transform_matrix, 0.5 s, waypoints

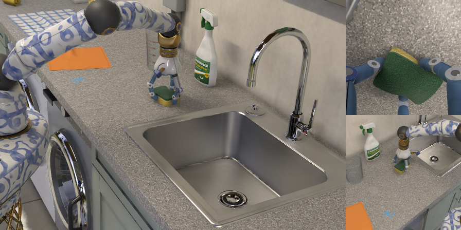R 449 -383 931, 0 -1 -100, 57 82 0, 60, tips 0 -40 147, 32 19 147, -32 19 147. Camera -1148 -833 1697, 86 23 -45, 28 -96 5
matrix: -0.821 0.571 0.000 0.449 0.571 0.821 -0.005 -0.383 -0.003 -0.004 -1.000 0.931; gripper: 0.060; thumb: 0.000 -0.040 0.147; index: 0.032 0.019 0.147; middle: -0.032 0.019 0.147

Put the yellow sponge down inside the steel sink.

matrix: -0.821 0.571 -0.002 0.412 0.571 0.821 -0.005 -0.410 -0.002 -0.005 -1.000 0.973; gripper: 0.045; thumb: 0.000 -0.038 0.146; index: 0.027 0.015 0.146; middle: -0.027 0.015 0.146
